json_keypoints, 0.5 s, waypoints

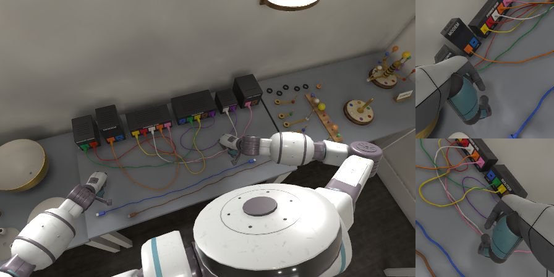R 529 -222 57, -1 -12 -99, 93 37 -5, 5, tips 24 40 133, 26 77 136, 9 54 93. L 521 421 58, -2 13 -99, -94 32 6, 5, tips 24 -40 133, 26 -76 135, 9 -54 93. Base. Camera 52 148 1269, 42 -21 -88, -33 -94 7
{"right": {"points": [530.8, -207.8, 176.2, 517.8, -226.3, 57.7, 540.9, -217.1, 56.4], "thumb": [24.2, 40.4, 132.9], "index": [26.2, 77.2, 135.7], "middle": [8.6, 54.1, 93.0]}, "left": {"points": [522.7, 406.0, 177.1, 508.9, 425.1, 58.8, 532.2, 417.1, 57.3], "thumb": [24.1, -40.3, 133.0], "index": [26.5, -76.4, 135.4], "middle": [8.8, -54.3, 92.9]}, "base": [0.0, 0.0, 0.000]}

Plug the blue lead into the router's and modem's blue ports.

{"right": {"points": [462.5, -326.7, 158.4, 440.7, -338.9, 40.4, 465.4, -339.8, 38.5], "index": [26.1, 77.0, 135.7], "middle": [8.6, 54.1, 93.1]}, "left": {"points": [436.8, 442.3, 159.6, 415.1, 452.8, 41.4, 439.6, 455.2, 39.7], "thumb": [24.5, -39.7, 132.8], "index": [26.4, -76.3, 135.4], "middle": [8.8, -53.9, 93.2]}}
